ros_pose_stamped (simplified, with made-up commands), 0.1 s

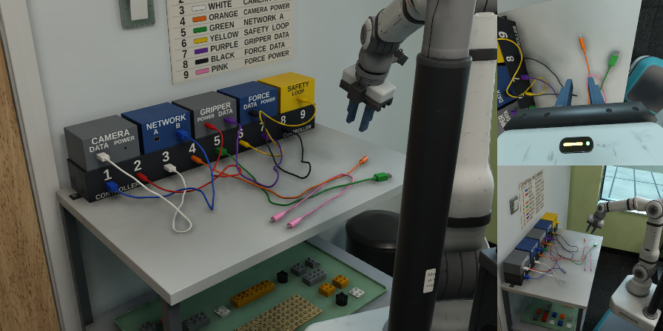R 522 -82 139, 35 0 -94, -85 -42 -31, 28. Camera -541 491 574, 87 -26 -42, -29 -96 -2
pose: {position: {x: 0.5219, y: -0.0816, z: 0.1386}, orientation: {x: -0.830, y: 0.530, z: -0.149, w: 0.093}}
gripper: {position: 0.0276}

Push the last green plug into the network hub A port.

pose: {position: {x: 0.5099, y: -0.0954, z: 0.1296}, orientation: {x: -0.801, y: 0.578, z: -0.153, w: 0.027}}
